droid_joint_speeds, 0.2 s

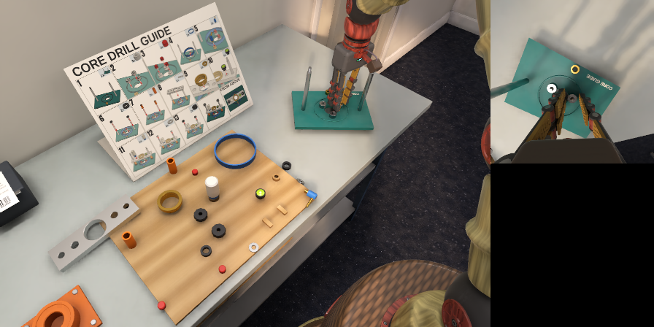R joints 40 32 17 82 0 49 -26, 533 -422 42, 0 0 -100, -25 -97 0, 30. Torso joints 128. Camera 170 294 700, 46 -42 -78, -69 -72 -1

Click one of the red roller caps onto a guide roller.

[-0.02, -0.16, -0.04, 0.07, 0.00, 0.13, 0.02, 0.77, 0.000]
